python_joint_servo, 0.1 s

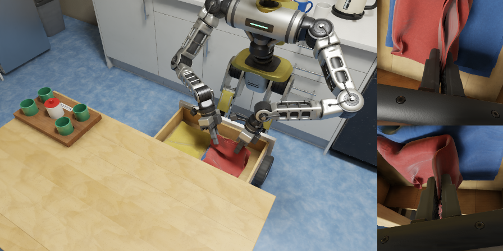R joints 33 19 -52 96 -135 69 137, 445 20 766, 23 50 -84, -96 -1 -27, 6. L joints 59 43 -84 106 55 -63 -24, 443 116 767, 26 -23 -94, -96 -1 -27, 4. Torso joints 379. Base. Camera 1186 333 1691, -59 -36 -72, -53 85 1
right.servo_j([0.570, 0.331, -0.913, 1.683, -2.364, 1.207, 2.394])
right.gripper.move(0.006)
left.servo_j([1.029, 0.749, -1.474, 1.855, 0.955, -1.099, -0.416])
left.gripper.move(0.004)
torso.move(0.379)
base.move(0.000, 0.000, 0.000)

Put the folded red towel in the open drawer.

right.servo_j([0.532, 0.337, -0.928, 1.682, -2.376, 1.191, 2.399])
right.gripper.move(0.007)
left.servo_j([1.006, 0.752, -1.516, 1.862, 0.926, -1.066, -0.385])
left.gripper.move(0.000)
